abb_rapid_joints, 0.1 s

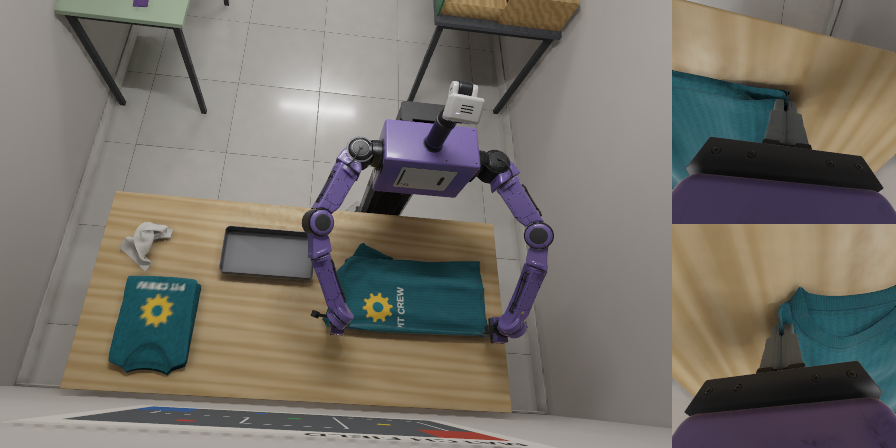R joints 83 31 65 58 -60 -72 -45, 619 -265 838, 3 1 -100, -100 -1 -3, 4. L joints 90 36 50 57 -49 -64 -58, 613 357 839, 4 0 -100, 100 0 4, 4. Torso joints 820. Base. Camera 851 -409 2479, -38 7 -92, -5 99 10
T_ROB_R: MoveAbsJ [83.4,31.2,65.3,58.5,-60.1,-71.9,-44.5], vmax, fine, tool0;
T_ROB_R: g_MoveTo 4.2;
T_ROB_L: MoveAbsJ [90.2,36.2,49.9,57.3,-48.6,-64.4,-58.2], vmax, fine, tool0;
T_ROB_L: g_MoveTo 4.4;
Set_torso [820.3];
Set_base [0.0,0.0,0.0];

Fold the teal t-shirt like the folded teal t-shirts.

T_ROB_R: MoveAbsJ [80.2,26.1,66.2,48.7,-59.5,-70.4,-49.2], vmax, fine, tool0;
T_ROB_R: g_MoveTo 0.0;
T_ROB_L: MoveAbsJ [85.3,31.4,52.0,46.9,-46.3,-64.3,-62.6], vmax, fine, tool0;
T_ROB_L: g_MoveTo 4.0;
